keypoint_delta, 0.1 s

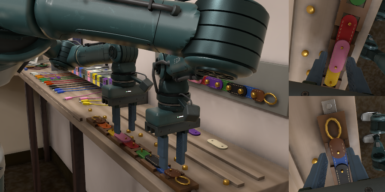R 59 326 691, 0 100 0, -85 0 -53, 34. L -55 324 896, 0 100 -1, -85 -1 -53, 34. Base. Camera 359, 0 25 97, 100 0 0

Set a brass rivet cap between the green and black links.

R513492497488500503512500497 L523489500485500457533500525 B500500500
